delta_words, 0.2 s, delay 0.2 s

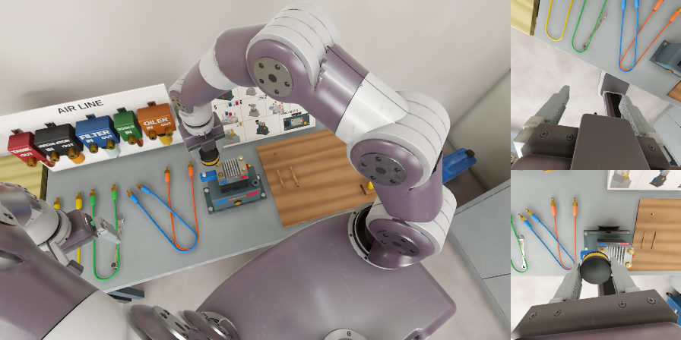R -122 629 395, 1 100 1, 89 -2 45, 51. L -339 585 132, 0 100 0, 85 0 52, 94. Base. Camera 906, 0 88 48, 100 0 0

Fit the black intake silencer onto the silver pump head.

R left 24 down 12 near 19 ccw 2 close 7 L right 0 tipaway 0 B500500500
